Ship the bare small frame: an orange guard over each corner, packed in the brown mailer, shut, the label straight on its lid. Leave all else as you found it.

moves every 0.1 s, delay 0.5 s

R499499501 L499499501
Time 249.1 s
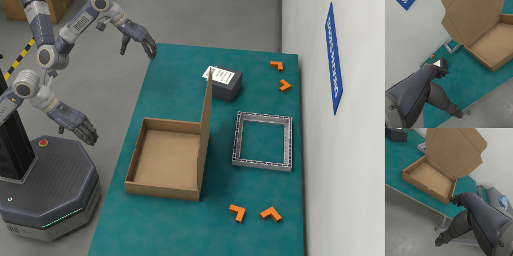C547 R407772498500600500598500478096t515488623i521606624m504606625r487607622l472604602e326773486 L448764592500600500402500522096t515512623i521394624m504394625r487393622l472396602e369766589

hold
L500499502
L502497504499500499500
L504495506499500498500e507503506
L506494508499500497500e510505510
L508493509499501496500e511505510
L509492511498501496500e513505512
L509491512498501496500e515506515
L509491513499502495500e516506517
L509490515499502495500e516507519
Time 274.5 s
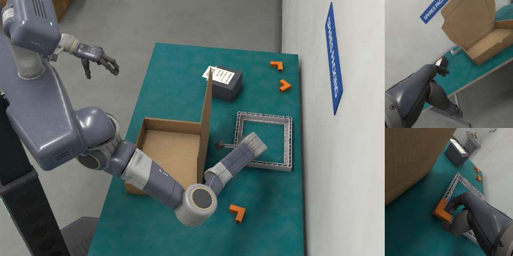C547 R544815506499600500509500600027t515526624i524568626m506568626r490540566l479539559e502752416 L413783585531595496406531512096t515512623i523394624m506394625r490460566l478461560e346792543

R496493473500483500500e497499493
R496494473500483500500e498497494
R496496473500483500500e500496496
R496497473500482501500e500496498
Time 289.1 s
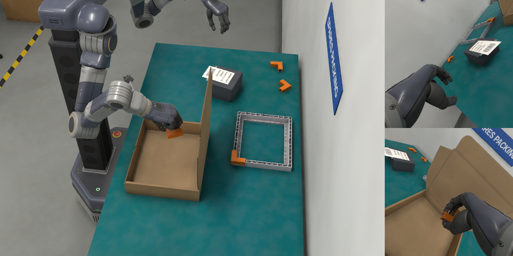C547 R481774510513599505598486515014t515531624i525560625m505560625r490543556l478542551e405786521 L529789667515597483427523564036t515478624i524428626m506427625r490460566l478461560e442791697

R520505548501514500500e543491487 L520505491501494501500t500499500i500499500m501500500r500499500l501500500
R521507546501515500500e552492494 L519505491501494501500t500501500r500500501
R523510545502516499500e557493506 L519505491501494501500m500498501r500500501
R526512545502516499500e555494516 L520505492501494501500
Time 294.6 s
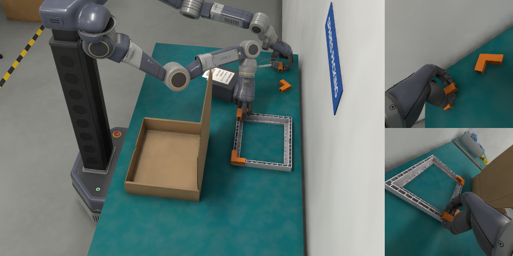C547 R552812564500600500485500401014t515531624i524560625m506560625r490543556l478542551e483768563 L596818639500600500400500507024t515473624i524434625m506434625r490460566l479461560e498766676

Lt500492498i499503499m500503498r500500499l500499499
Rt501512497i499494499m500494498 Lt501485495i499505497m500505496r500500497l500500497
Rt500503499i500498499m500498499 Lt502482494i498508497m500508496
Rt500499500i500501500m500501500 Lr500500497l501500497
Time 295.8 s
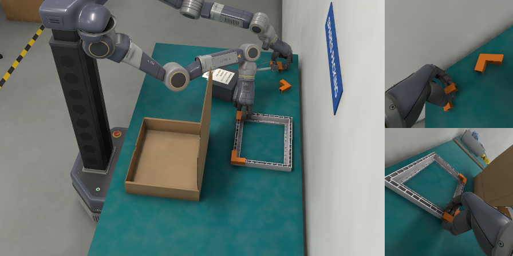C547 R552815565500600500485500401022t515527624i524564625m506564625r490543556l478542551e483768564 L596818639500600500400500507014t515469624i523439625m506440625r490460561l479460554e498766676

Rr500501504l500500503
Rr500500502l500500502 Li499509497r499499499l500499499
Rr500500502
hold
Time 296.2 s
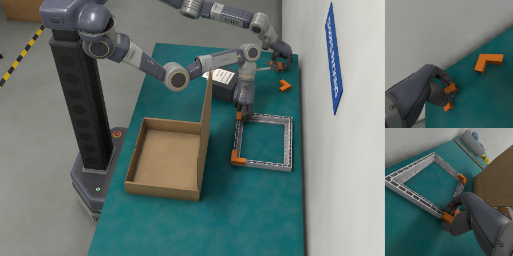C547 R552815565500600500485500401026t515526624i524567625m506567625r490542559l478540554e483768564 L596818639500600500400500507014t515469624i523440625m506440625r490460558l479460552e498766676

R499496499r500499501l501500501 L499497500r500498499
R500483500500499500500r500499501 L499490500
R501471501500496499500 L498483501e504493504
R497469504501490497500 L495479505500499500500
R492472508501485496500l500499501 L492479511500498500500
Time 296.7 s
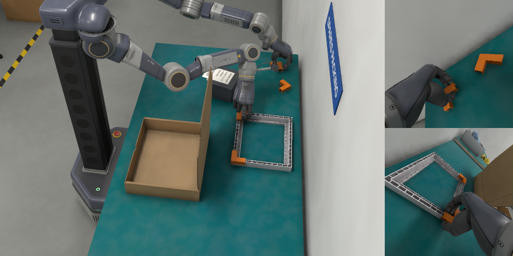C547 R552815565500600500485500401027t515526624i523567625m506568625r490541564l478540558e483768564 L596818639500600500400500507014t515469624i523440625m506440625r490458556l478459551e498766676

R491476510500482496500 L487485520500497500500
R493477510499481496500 L484491527500496500500
R494478511498482496500 L483494530500496500500
R496479510497482495500 L483494529500496501500
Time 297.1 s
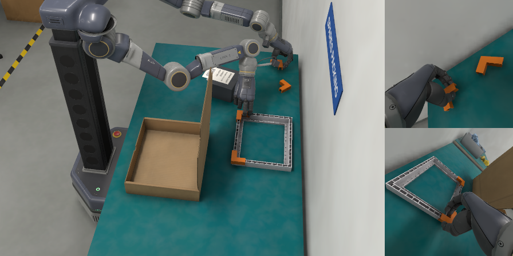C547 R553809565501600500488500401027t515526624i523567625m506568625r490540566l479540559e483767563 L596815639500600500400500507014t515469624i523440625m506440625r490457556l478458551e499765677

R496480509497482495500 L483494529500495501500
R496480509496483495500 L483494529501495500500e486506517
R496481509495483494500e497502489 L482494529501496500500
R496481508495483494500 L483493529500496500500
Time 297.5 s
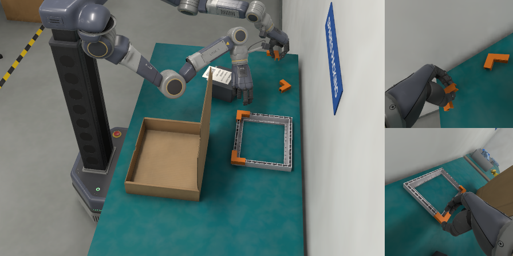C547 R550797569507600501514500401027t515526624i523567625m506568625r490540566l479539560e479773558 L591808647500600500400501503014t515469624i523440625m506440625r490457556l478458551e495767685

R495481507495483495500 L483494529500496500500
R494481506495483495500 L483494529500496500500
R493481505495483494500 L483494529500495501500
R492481505495483494500 L483493529500495501500
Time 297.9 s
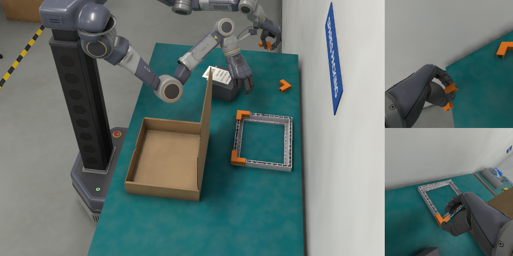C547 R549787574516599498543491410027t515526624i523567625m506568625r490540566l479539560e476776553 L583805662500600500400500495014t515469624i523440625m506440625r490457556l478458551e486772695

R491481504494483494500 L483494529500496500500
R490481503494483494500 L483494529500496500500e486503511
R488481502494483494500 L483493529501496500500e487501511
R487481501494483494500 L483493528501495500500
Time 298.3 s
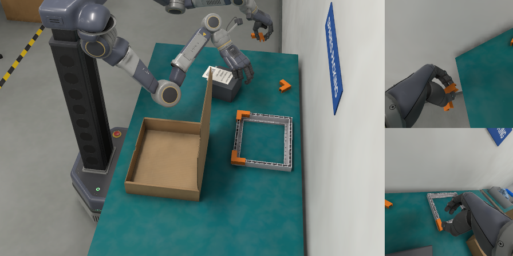C547 R548779577525597495564480426027t515526624i523567625m506568625r490540566l479539560e474777549 L576803676501600500401500488014t515469624i523440625m506440625r490457556l478458551e478776700

R485481499495483495500e491502483 L482494528500495501500
R483482498495483496500 L483494529500496501500
R482482497495483495500 L483493529500496500500
R480482495495483496500 L483493529500495500500
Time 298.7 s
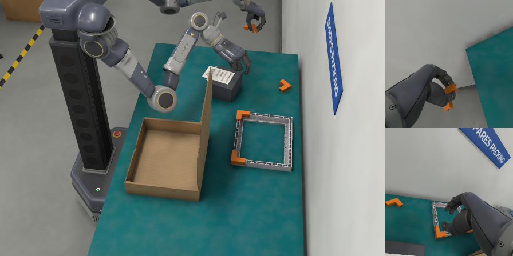C547 R545771579534594495577469445027t515526624i523567625m506568625r490540566l479539560e472779545 L570801688500600499402500482014t515469624i523440625m506440625r490457556l478458551e473777703

R478482493495482497500 L483493529500495500500
R476483490495482497500 L483494529500496500500
R473484487495482498500 L483494529500496500500e488498508
R471485484496482500500 L483493529501496500500
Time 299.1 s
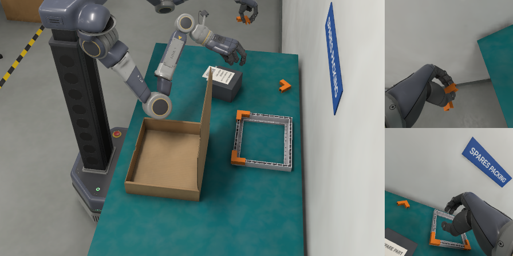C547 R539763580542591496586459470027t515526624i523567625m506568625r490540566l479539560e467780538 L562798701500600500403500475014t515469624i523440625m506440625r490457556l478458551e466779707

R468488480496482502500e481498477 L483493529501495500500
R465491475496482504500e479496475 L483494528500495500500
R464494469496483506500 L483493528500496500500
R463498466497483508500 L484493527500496500500
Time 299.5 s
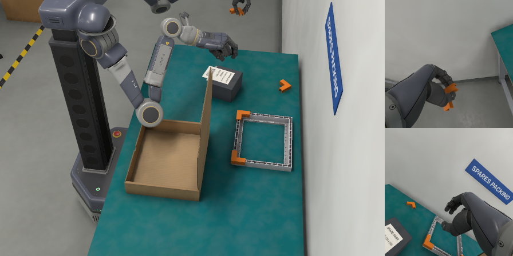C547 R530755577548588501588452498027t515526624i523567625m506568625r490540566l479539560e460782531 L555796714500600499405500469014t515469624i523440625m506440625r490457556l478458551e460780709

R465502463498485510500 L486494524500496500500
R468504463498488511500e475492479 L487495522501497500500
R474505468498491510500e472488475 L489496519501497500500
R480505474499493509500e474488479 L491497515500497500500
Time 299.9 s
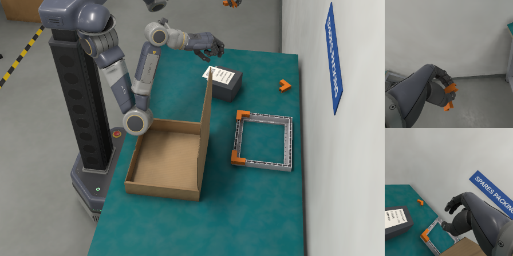C547 R516749569545589508586455525027t515526624i523567625m506568625r490540566l479539560e451781521 L548793728500600500408500462014t515469624i523440625m506440625r490457556l478458551e455779712

R489503486e485492488 L495498507
L498499502
hold
R499500500
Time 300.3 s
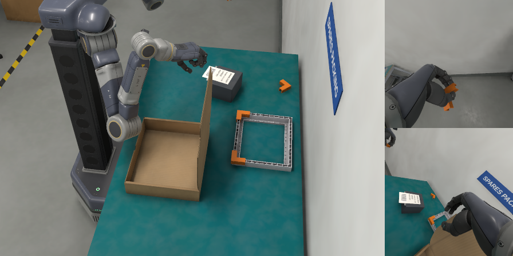C547 R500750554531594513582467546027t515526624i523567625m506568625r490540566l479539560e440780513 L542791739500600500410500457014t515469624i523440625m506440625r490457556l478458551e452778714

B500500499
B500498494
R499500499 B501496485
B501493474
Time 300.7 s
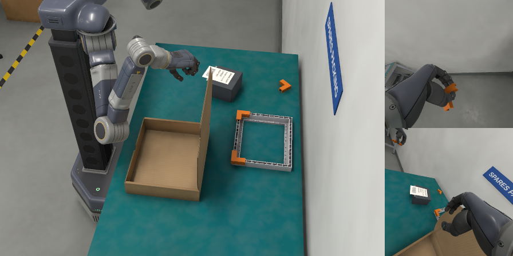C547 R494751547523596514582473551027t515526624i523567625m506568625r490540566l479539560e432777507 L540790743500600500411500455014t515469624i523440625m506440625r490457556l478458551e451778715

B502491464
B502489455
B502487447
B502485440
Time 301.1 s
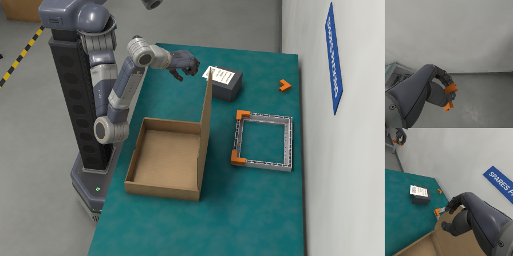C547 R493751546523597513583474550027t515526624i523567625m506568625r490540566l479539560e430777506 L542790741500600500410500456014t515469624i523440625m506440625r490457556l478458551e453777713

Lt500484496m499509496 B503483434
B503482430
B503481426
B503480423
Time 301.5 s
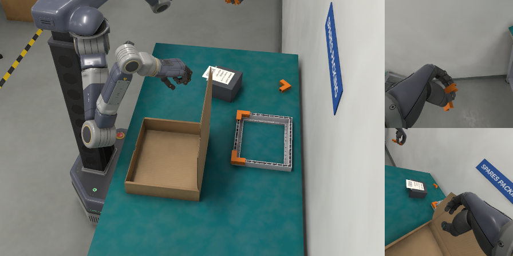C547 R487751534524597511587474541027t515526624i523567625m506568625r490540566l479539560e420777501 L554790723500600500406500465014t515469624i523440625m506440625r490457556l478458551e462778705

B503480422
B502481423
B502481426
B503482429
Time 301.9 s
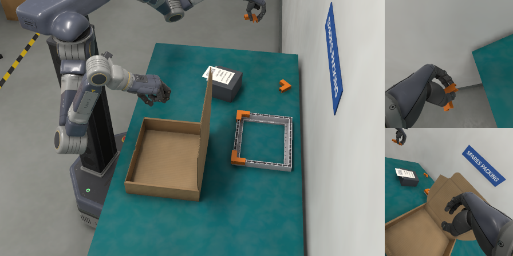C547 R466751510526596505594474520027t515526624i523567625m506568625r490540566l479539560e390777493 L575790679500600500401500487014t515469624i523440625m506440625r490457556l478458551e483777679

B503483433
B502485439
Lt501483494i499508498 B502487447
B502489455
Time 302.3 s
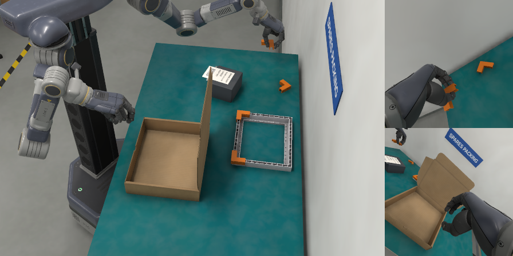C547 R442751492526596500596474500027t515526624i523567625m506568625r490540566l479539560e368777492 L584790635500600500400500509014t515469625i523440625m505440625r490457556l478458551e494777658

B502491463
B502493472
B501495482
hold
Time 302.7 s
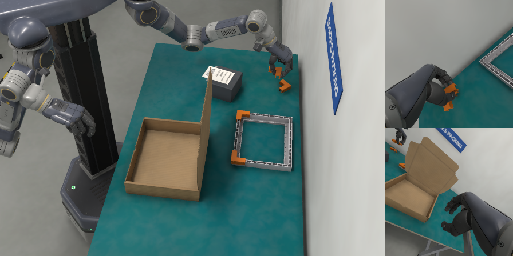C547 R415751481526596495594474480027t515526624i523567625m506568625r490540566l479539560e343777496 L584790590500600500404500529014t515469625i523440625m505440625r490457556l478458551e500777632

hold
hold
hold
hold
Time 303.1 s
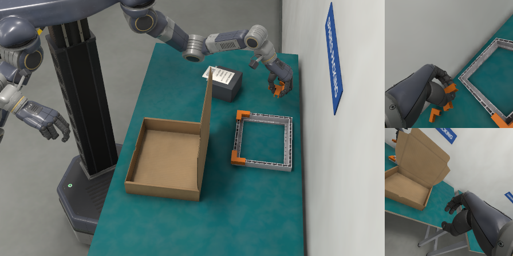C547 R399751477525596491591474469027t515526624i523567625m506568625r490540566l479539560e329777500 L580790565500600500408500540014t515469624i524440626m505440625r490457556l478458551e502777616

hold
hold
hold
hold
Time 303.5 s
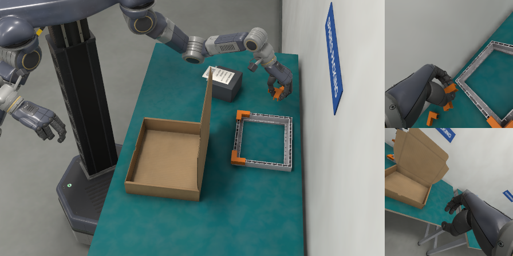C547 R398751477525596491591474468027t515526624i523567625m506568625r490540566l479539560e328777501 L580790563500600500409500541014t515469624i524440626m505440625r490457556l478458551e502778615

Le503493510
Le506484522
Le507479526
Le508476525
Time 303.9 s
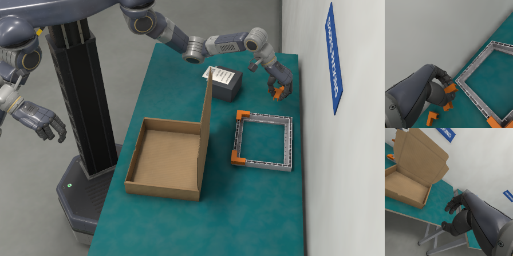C547 R398751476525596491591474468027t515526624i523567625m506568625r490540566l479539560e328777500 L579790563500600500409500541014t515469624i524440626m505440625r490457556l478458551e502778615

Le508474524
Le508471523
Le508468521
Le508466519
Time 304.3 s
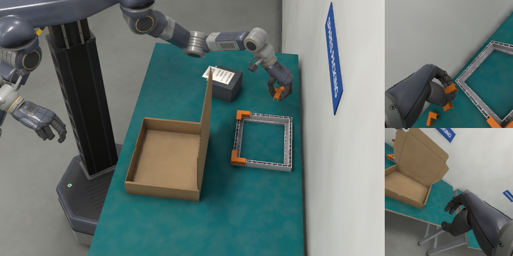C547 R398751476525596491591474468027t515526624i523567625m506568625r490540566l479539560e328777500 L580790563500600500409500541014t515469624i524440626m505440625r490457556l478458551e503774620

Le507466516
Le507463513
Le508460510
Le507464506
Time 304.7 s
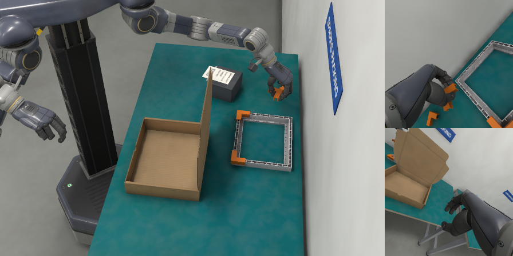C547 R398751476525596491591474468027t515526624i523567625m506568625r490540566l479539560e328777500 L580790563500600500409500541014t515469624i524440626m505440625r490457556l478458551e507763631

hold
Le501492501
hold
hold
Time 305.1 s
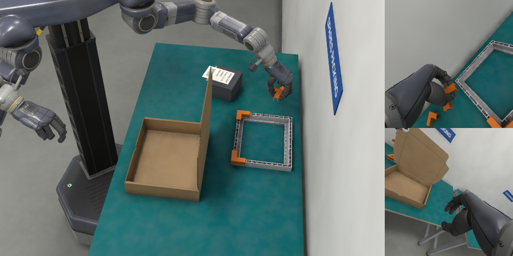C547 R398751477525596491591474468027t515526624i523567625m506568625r490540566l479539560e328777500 L580790563500600500409500541014t515469624i524440626m505440625r490457556l478458551e511742639

hold
L508508494500495500500
L518518486500490500500
L524524482500487500500
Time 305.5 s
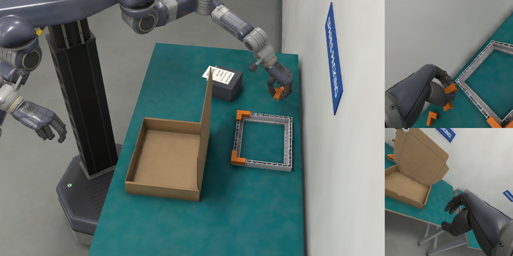C547 R398751476525596491591474468027t515526624i523567625m506568625r490540566l479539560e328777500 L580790563500600500409500541014t515469624i524440626m505440625r490457556l478458551e512737640

L526527481500486500500
L522526484500487499500
L516524488500490499500t502484495m500508497e510509472
L508520494500495499500
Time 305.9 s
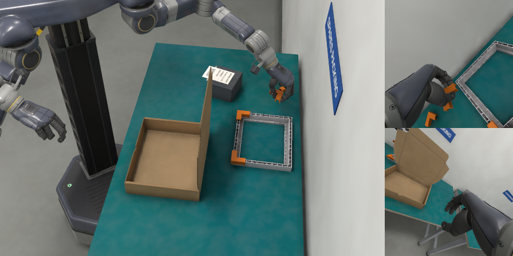C547 R398751477525596491591474468027t515526624i523567625m506568625r490540566l479539560e328777500 L582793561500600500407500537014t515469624i524440626m505440625r490457556l478458551e513737638

L501514499
L499507501
hold
L499499500
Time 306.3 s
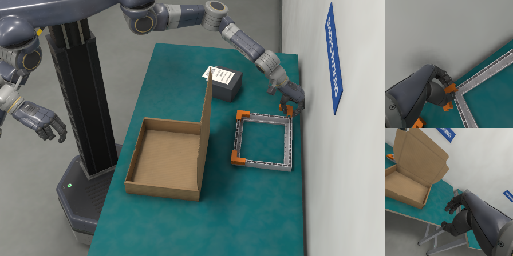C547 R398751476525596491591474468027t515526624i523567625m506568625r490540566l479539560e328777501 L594806553499600500401499516014t515469624i524440626m505440625r490457556l478458551e521744621

hold
hold
hold
L499500500
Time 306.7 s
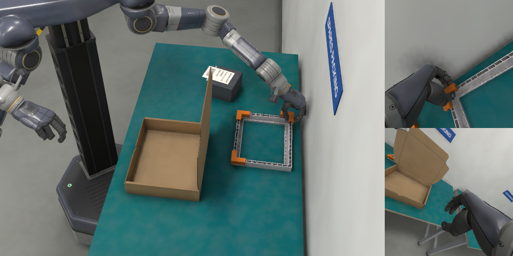C547 R398751477525596491591474468027t515526624i523567625m506568625r490540566l479539560e328777501 L594811552500600500401500515014t515469624i524440626m506440626r490457556l478458551e521746619

L499503500500499500500
L499505499
L499505500
L499504500
L499504501
L499505500
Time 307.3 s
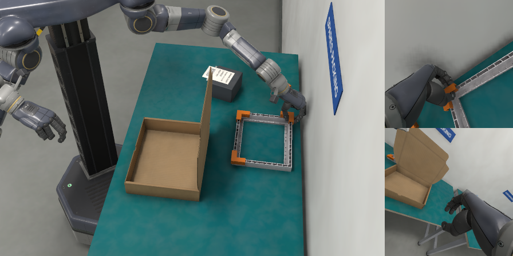C547 R398751477525596491591474468027t515526624i523567625m506568625r490540566l479539560e328777501 L594811552500600500401500515014t515469624i524440626m506440626r490457556l478458551e521746619

L499505500
L499503500
hold
L499500501t501491497i499505498m500505498
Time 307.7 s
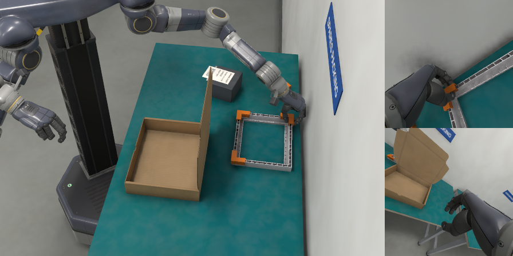C547 R398751476525596491591474468027t515526624i523567625m506568625r490540566l479539560e328777501 L594813552500600500401500514014t515469624i524440626m506440626r490457556l478458551e521747618

Lt500499500i500501500m500501500
Lt500501500i500498500m500499500
Lt500502500i500497500m500497500
Lt500503500i500496500m500496500
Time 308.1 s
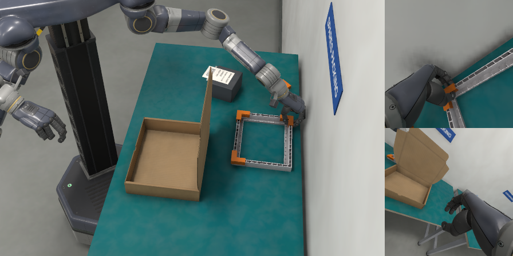C547 R398751477525596491591474468027t515526624i523567625m506568625r490540566l479539560e328777501 L594815552500600500401500514014t515469624i524440626m506440626r490457556l478458551e520749617

Lt500505500i500493500m500493500r500501502l500501501
Lt500504500i500495500r500502504l500501503
Lt500501500m500497500r500503505l500501503
Lm500498500r500501506l501501506
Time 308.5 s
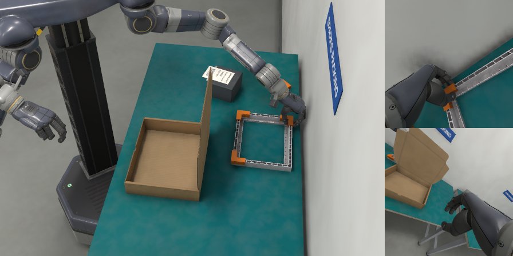C547 R398751476525596491591474468027t515526624i523567625m506568625r490540566l479539560e328777501 L594815552500600500401500515017t515471624i524439626m506439626r490457556l478458551e520749618

Ll500500504
Lm501498499r500500504l500500503
Ll500500502
Lr500500502
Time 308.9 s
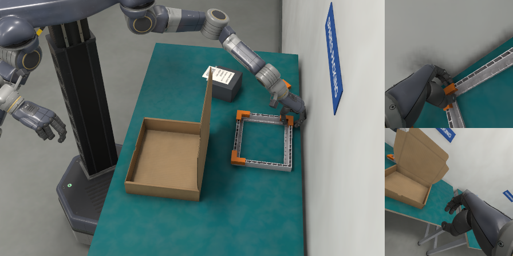C547 R398751477525596491591474468027t515526624i523567625m506568625r490540566l479539560e328777501 L594816552500600500401500514027t515475624i524432626m506433626r490458558l478459553e520749618

Lr500500502
Lm500496501
L500492500l501501501
L499479503500499500500e502487506
L496473514500495500500t500502500i500498500m500494501
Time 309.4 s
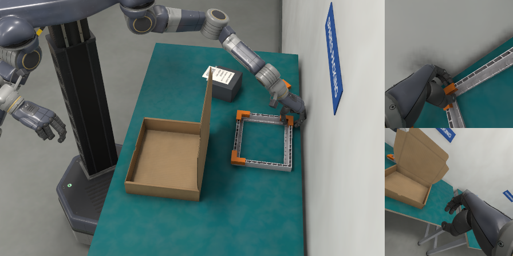C547 R398751477525596491591474468027t515526624i523567625m506568625r490540566l479539560e328777501 L594816552500600500401500514026t515474624i524432626m506434624r490459565l478460558e520749618

L491476531500489499500
L488484545500484499500m500498500
L489490551500483500500m500502500e485496530
L492495552500483501500e485497526
L496498551500482501500e486500521
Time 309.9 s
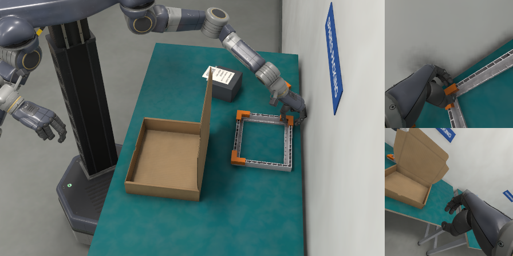C547 R398751476525596491591474468027t515526624i523567625m506568625r490540566l479539560e328777501 L594812552500600500401500514027t515474624i524432626m506432625r490460566l479461559e521747619

L500500549500482500500e488501516
L504502547500482500500e490501512
L507504547500482501500e494501507
L510505545500483501500e496501504
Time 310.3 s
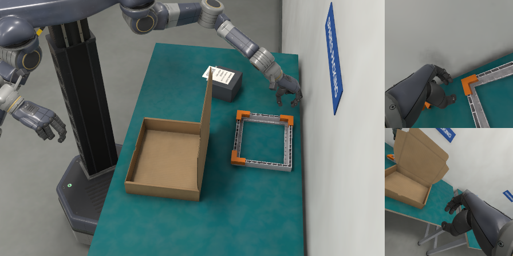C547 R398751477525596491591474468027t515526624i523567625m506568625r490540566l479539560e328777500 L590804570501600500400501492032t515476624i524430626m506428626r490460566l479461560e516744631

L511505542500485500500e498501502
L509505535500489500500
L506504524501493500500
L502501511
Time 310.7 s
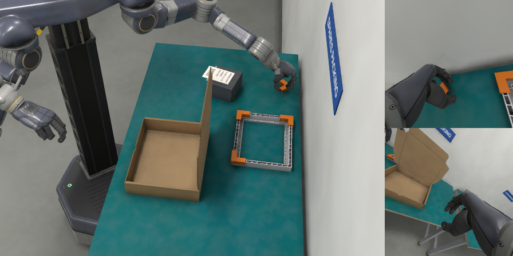C547 R398751476525596491591474468027t515526624i523567625m506568625r490540566l479539560e328777501 L591805592501600500406501465031t515476624i524430626m506430626r490460566l479461560e510744640

L500499502
hold
hold
hold
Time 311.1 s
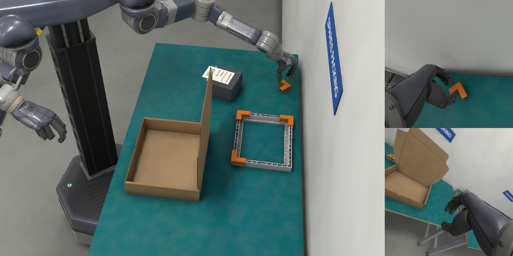C547 R398751477525596491591474468027t515526624i523567625m506568625r490540566l479539560e328777501 L595807610500600499417499445031t515476624i524430626m506430626r490460566l479461560e508745641

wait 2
L499499499
hold
L499499500
hold
L499500501
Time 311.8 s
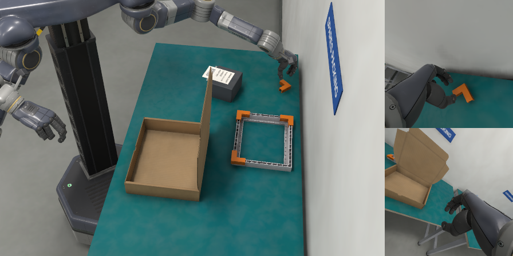C547 R398751477525596491591474468027t515526624i523567625m506568625r490540566l479539560e328777500 L596808613500600500418500443031t515476624i524430626m506430626r490460566l479461560e508745641

L499506501
L499514500
L499517500
L499516500
L499513501
L499511500
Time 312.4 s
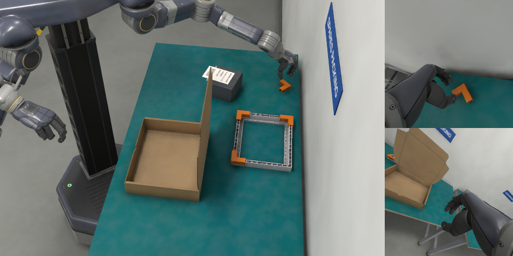C547 R398751477525596491591474468027t515526624i523567625m506568625r490540566l479539560e328777500 L596808613500600500418500443031t515476624i524430626m506430626r490460566l479461560e509745641

L499506501e501500499
hold
hold
Lt500497500i500504500m500504500
